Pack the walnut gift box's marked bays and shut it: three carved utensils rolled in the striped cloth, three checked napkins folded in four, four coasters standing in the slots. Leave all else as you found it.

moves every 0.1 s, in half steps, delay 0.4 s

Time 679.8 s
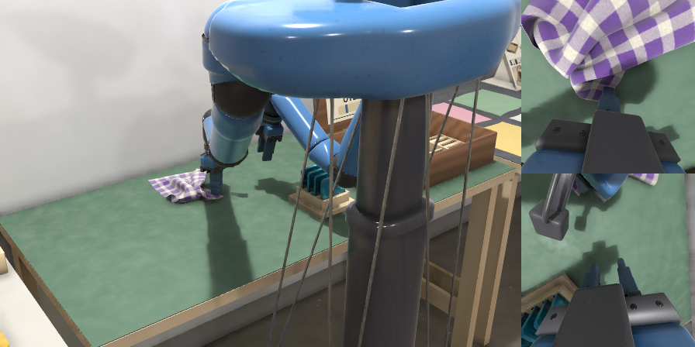C526 R507695695484596523469473591034e560677626 L470722681497600497552504585000e483652605

R519496520500502500500 L524502497
R517496518502502501500 L522502496
R511498512502502501500 L522502496
R506498506 L523502494
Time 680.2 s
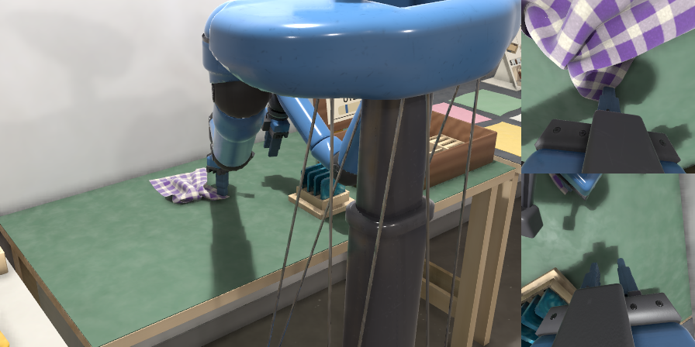C526 R512694700483596523471473592034e561677629 L475722681497600497552504585000e486654604

R503498503 L522502496
L518502497
L513502498
L509502499
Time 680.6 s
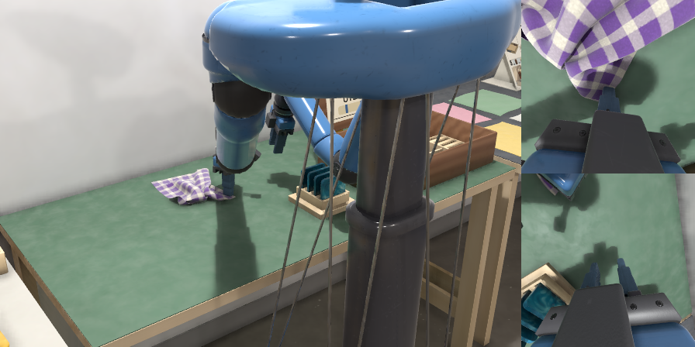C526 R515694704483596524472472592034e562676630 L479722680497600497552504585000e488655603

hold
hold
L502500501
L502494501501500498514
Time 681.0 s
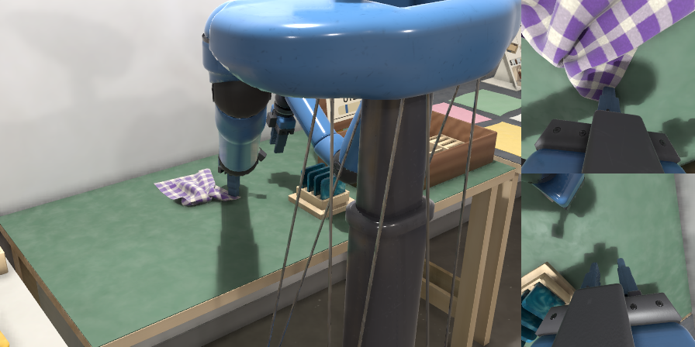C526 R516694704483596524472472592034e562676631 L483722679497600497552504585000e490656602

L501488498501500498507
L501484498500502500510
L499488497500506500500
L499494496503510499514
L499498496503510499500
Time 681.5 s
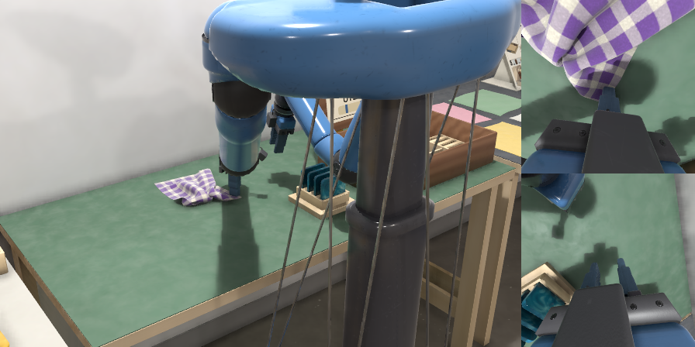C526 R516694704483596524472472592034e562676631 L484721679498600497552504585000e490656602

R500500500 L499498496501510498505
L497498495501512498500
L498500493503512499505
L500500494503510499500
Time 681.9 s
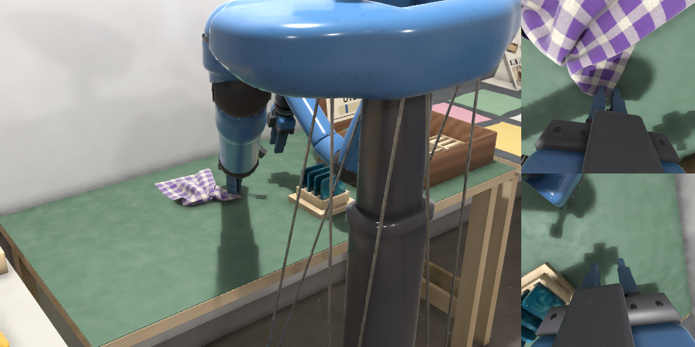C526 R516694704483596524472472592034e562676631 L483719679498600498556503583014e490658601

L499500496503510499500
L499508497
L498518499
L500516500
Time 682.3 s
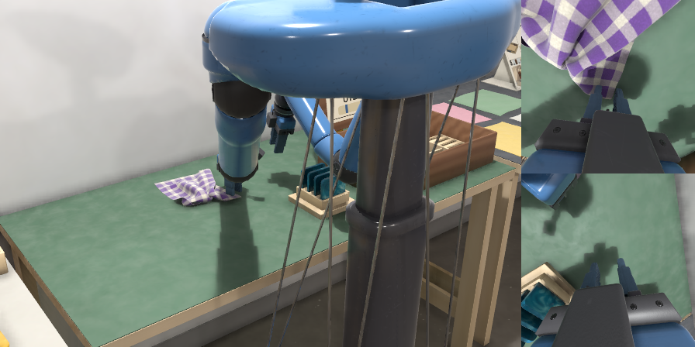C526 R516694704483596524472472592034e562676631 L483719678499600499563501578024e489660599

L500508500
hold
L501502498
hold
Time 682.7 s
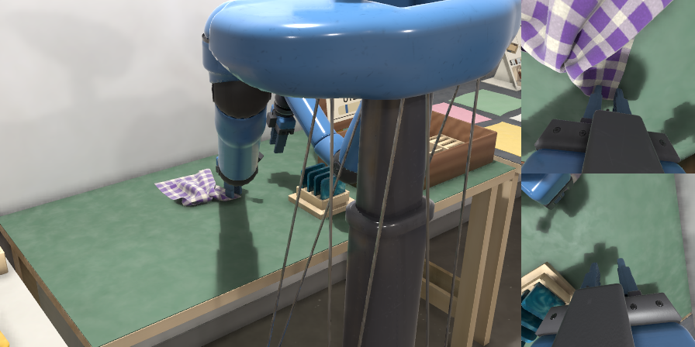C526 R516694704483596524472472592034e562676631 L483721677500600500566500575024e489661598

hold
L501502498500500500496
L499502497
L497502495500500500494
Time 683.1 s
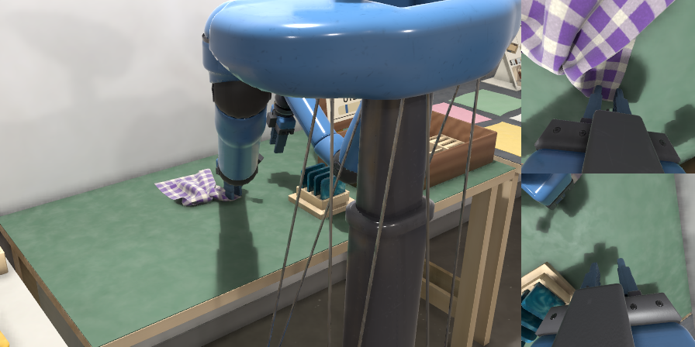C526 R516694704483596524472472592034e562676631 L483722677500600500566500575024e489660598

hold
L497502495
L495502494498500499494
L495502494
L497502497500500500496
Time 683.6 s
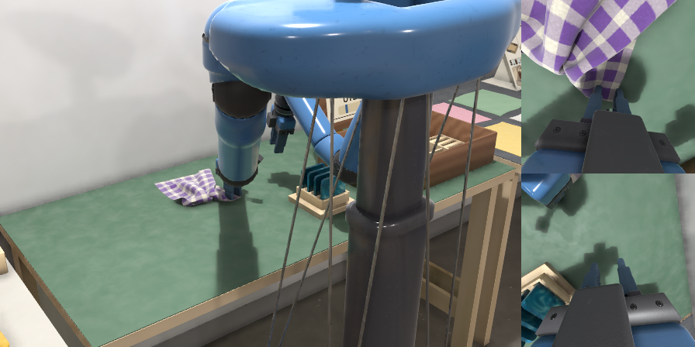C526 R516694704483596524472472592034e562676631 L483722677500600500566500575018e489661597

hold
L499502497500500500497
hold
hold
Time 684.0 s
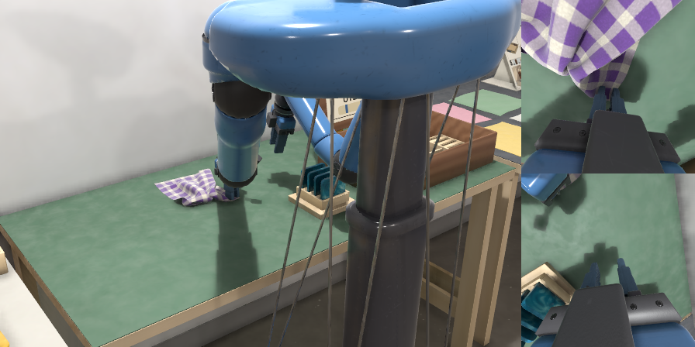C526 R516694704483596524472472592034e562676631 L482722676500600500566500575007e489661597

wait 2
L500498500500500500506
L500494500
L500490500500500500507
L500486500
L498484499500500500518
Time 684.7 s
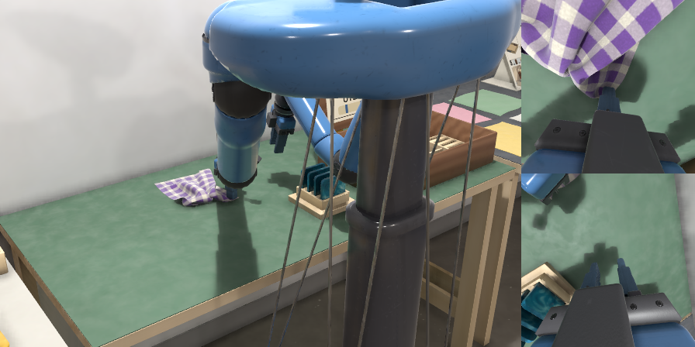C526 R516694704483596524472472592034e562676631 L482722676500600500566500575000e489662596

L495486496
L491488495500500500517
L489490495
L489492495500500500510
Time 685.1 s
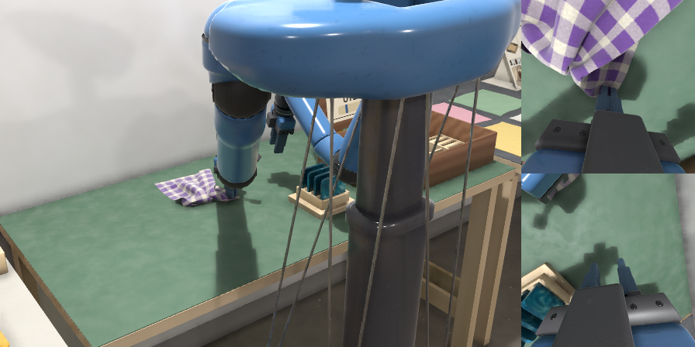C526 R516694704483596524472472592034e562676631 L481720676500600500566500575004e488662596

L489496495
L491500495
L497508497
L500514500
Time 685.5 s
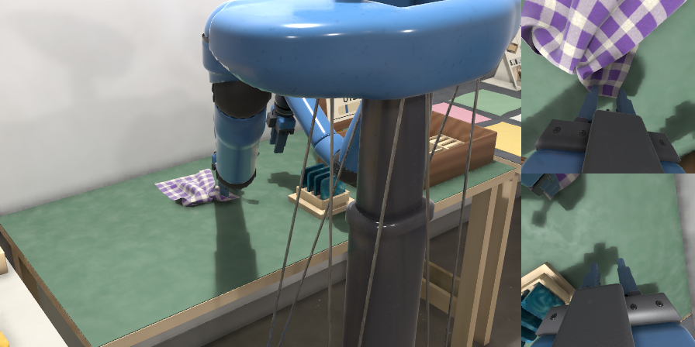C526 R516694704483596524472472592034e562676631 L480717675500600500566500575035e488662595

L500516500
L500514500
L500514500
L500512500
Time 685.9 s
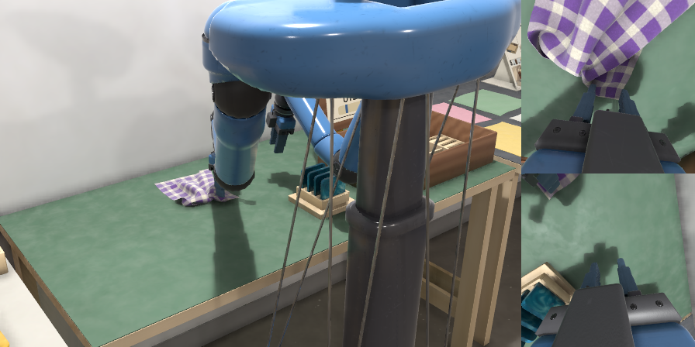C526 R516694704483596524472472592034e562676631 L478718674500600500566500575044e487663595

L500508500
hold
L501504498
hold
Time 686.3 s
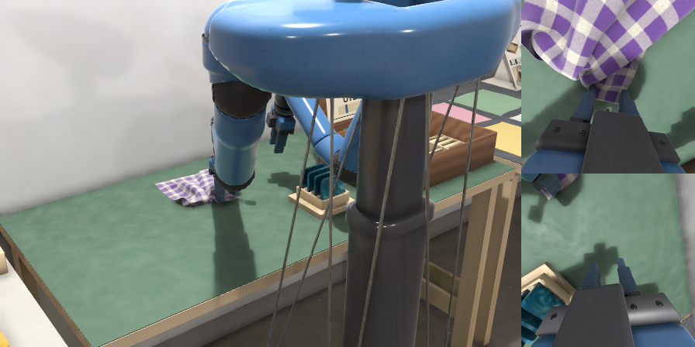C526 R516694704483596524472472592034e562676631 L478721674500600500566500575044e487663595

hold
L501504498500500500495
L499504497
L499504497500500500494
L499504496
L499504496500500500494
hold
